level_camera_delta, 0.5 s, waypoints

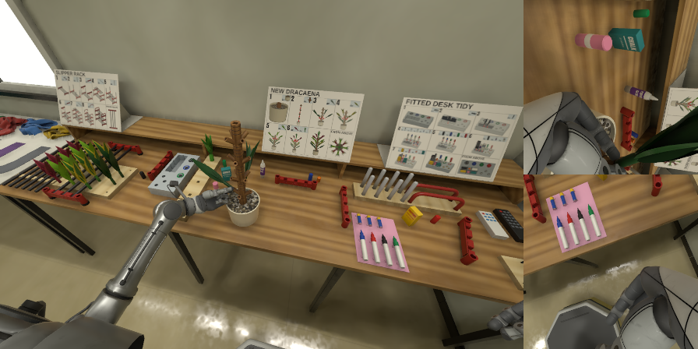R 436 444 69, -81 55 -18, 47 80 37, 14, tips 15 29 134, 16 72 136, 7 47 80, -11 44 71. L -117 561 510, 93 -26 25, -9 -84 -54, 3, tips 16 -33 135, 18 -57 134, 7 -49 68, -11 -47 60. Base. Camera 714, 0 68 73, 100 0 0

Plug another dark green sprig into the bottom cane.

R500500501500500500501t500500500i501500500m500500499r500500500 L505504498500501501497t500494499i500502499r500501500 B500500500
